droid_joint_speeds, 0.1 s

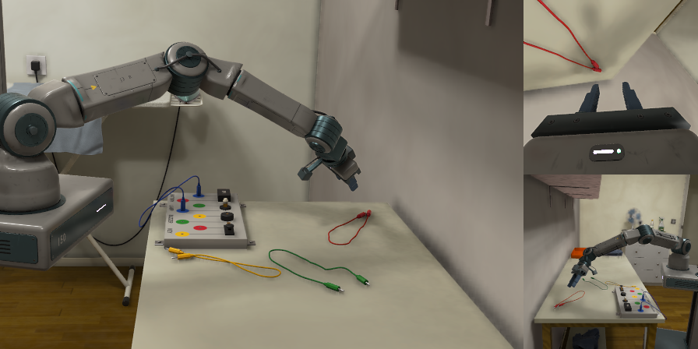R joints -50 72 -45 62 -75 -54 -67, 692 482 112, 25 70 -67, -72 59 36, 42. Torso joints 515. Camera 747 -1270 605, -15 95 -27, 99 17 4

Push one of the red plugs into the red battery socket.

[0.12, 0.36, 0.02, -0.49, 0.18, 0.26, -0.62, 0.62, 0.001]
